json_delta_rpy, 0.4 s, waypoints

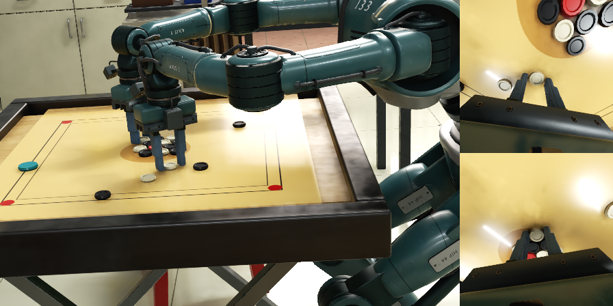R 587 -62 15, 0 1 -100, -51 -86 0, 30. L 507 113 15, 0 0 -100, -87 -50 0, 35. Base. Camera 330 1510 527, 4 -94 -34, -100 -2 -7

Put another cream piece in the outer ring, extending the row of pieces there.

{"right": {"position": {"x": -0.3, "y": 0.3, "z": -1.3}, "rotation": {"roll": 0.0, "pitch": 0.0, "yaw": 0.5}, "grip": 0.34}, "left": {"position": {"x": -0.2, "y": -0.2, "z": -1.2}, "grip": 0.26}, "base": {"forward": -0.1, "left": 0.0, "turn_left": 0.0}}
